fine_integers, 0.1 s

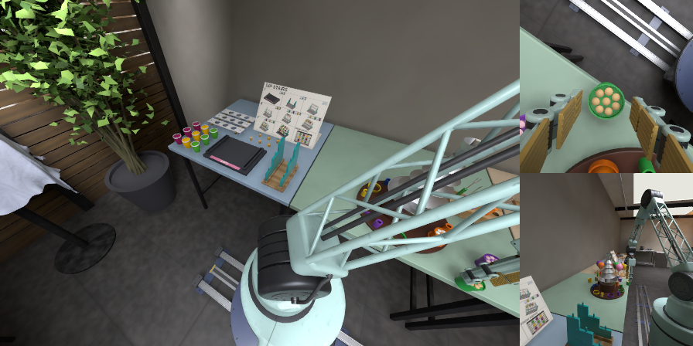R -491 -317 841, 0 0 -100, 89 46 0, 68. Base. Camera 21 142 1443, 35 -59 -73, -86 -51 0
-49140,-31724,84116,-16350,-26793,-45,6810,0,0,0

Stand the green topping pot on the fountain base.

-49167,-31613,82202,-16343,-26787,-38,6811,-4,0,0
